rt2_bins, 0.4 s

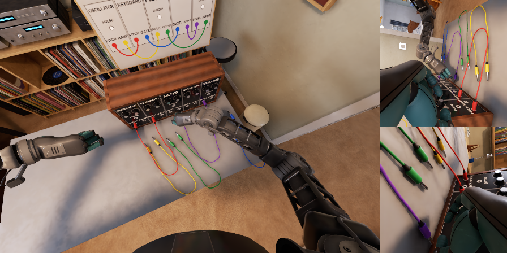R 521 16 902, 64 13 -76, -20 98 0, 13, tips 17 27 106, 17 67 108, 7 43 74, -10 40 66. L 381 329 1078, 65 -10 -75, 14 99 -1, 14, tips 17 -27 107, 17 -67 108, 6 -43 75, -10 -40 66. Base. Head -5 68. Camera 217 -5 1515, 37 -3 -93, -8 -100 0

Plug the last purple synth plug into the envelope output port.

0 132 128 101 128 127 128 233 128 132 128 128 124 128 128 128 128 128 128 128 128 128 128 128 128 128 218 128 128 128 128 128 128 128 128 128 128 128 128 128 128 128 128 128
